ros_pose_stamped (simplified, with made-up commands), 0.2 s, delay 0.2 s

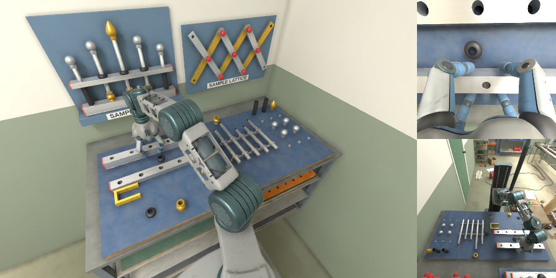R 692 115 56, 0 0 -100, 70 71 0, 73, tips 0 -46 158, 46 0 158, 0 46 158, -46 0 158. Base. Head -25 43. Camera 15 128 684, 66 -31 -68, -42 -91 0
pose: {position: {x: 0.6915, y: 0.1146, z: 0.0561}, orientation: {x: -0.378, y: -0.926, z: 0.001, w: 0.001}}
gripper: {position: 0.0726}
thumb: {thumb_x: 0.0000, thumb_y: -0.0457, thumb_z: 0.1579}
index: {index_x: 0.0459, index_y: 0.0000, index_z: 0.1577}
middle: {middle_x: 0.0000, middle_y: 0.0459, middle_z: 0.1577}
ring: {ring_x: -0.0459, ring_y: 0.0000, ring_z: 0.1577}
base: {forward: 0.0000, left: 0.0000, turn_left: 0.000}
head: {pan: -0.434, tilt: 0.749}

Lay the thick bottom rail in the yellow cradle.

pose: {position: {x: 0.6915, y: 0.1146, z: 0.0562}, orientation: {x: -0.378, y: -0.926, z: 0.001, w: 0.001}}
gripper: {position: 0.0547}
thumb: {thumb_x: 0.0000, thumb_y: -0.0373, thumb_z: 0.1578}
index: {index_x: 0.0370, index_y: 0.0000, index_z: 0.1576}
middle: {middle_x: 0.0000, middle_y: 0.0384, middle_z: 0.1577}
ring: {ring_x: -0.0365, ring_y: 0.0000, ring_z: 0.1577}
base: {forward: 0.0002, left: 0.0000, turn_left: 0.000}
